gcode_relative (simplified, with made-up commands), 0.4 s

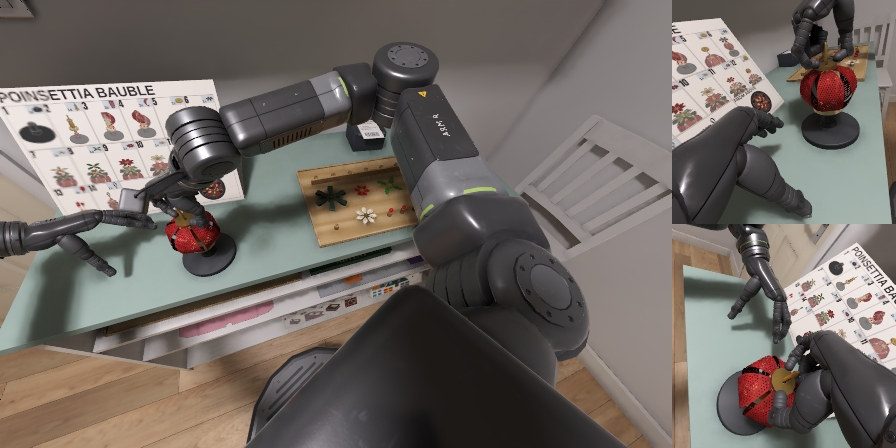R 485 -34 935, 0 8 -100, 90 44 4, 17, tips 16 24 107, 17 68 108, 7 44 68, -10 41 60, -22 40 55. L 563 85 861, -37 -39 -84, -31 91 -29, 96, tips 15 12 123, 21 -106 124, 4 -106 125, -13 -107 122, -28 -104 102. Base. Head -43 49. Camera 100 -53 1309, 40 -44 -80, -67 -74 7

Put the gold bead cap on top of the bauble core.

T1 G91 G1 X0.0 Y0.0 Z0.0 A0.0 B0.0 C0.0 S27.5
T1 M100 (thumb) -1.0 -7.2 0.0
T1 M100 (index) -1.1 9.0 -0.4
T1 M100 (middle) 0.0 0.0 3.1
T1 M100 (ring) 0.0 -0.1 2.3
T1 M100 (little) -0.2 0.0 1.5
